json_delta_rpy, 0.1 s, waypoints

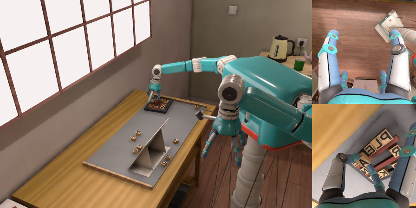R 270 -754 69, 17 -1 -99, -71 69 -13, 22, tips 0 -20 123, 99 0 106, 0 16 123, -98 0 106. L 464 319 461, 0 0 -100, 0 -100 0, 126, tips 0 73 123, 73 0 123, 0 -73 123, -73 0 123. Base. Camera 941 907 1043, -33 -80 -49, -92 39 -2

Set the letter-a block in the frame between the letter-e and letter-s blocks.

{"right": {"position": {"x": 0.9, "y": -1.6, "z": -5.2}, "rotation": {"roll": -0.9, "pitch": -1.4, "yaw": 0.8}, "grip": 0.06, "thumb": {"thumb_x": 0.0, "thumb_y": 5.6, "thumb_z": -2.4}, "index": {"index_x": -0.5, "index_y": 0.0, "index_z": 0.4}, "middle": {"middle_x": 0.0, "middle_y": -8.0, "middle_z": -3.7}, "ring": {"ring_x": 0.3, "ring_y": 0.0, "ring_z": 0.4}}, "left": {"position": {"x": 0.0, "y": 0.5, "z": 0.0}, "rotation": {"roll": 0.1, "pitch": 0.0, "yaw": 0.0}}}
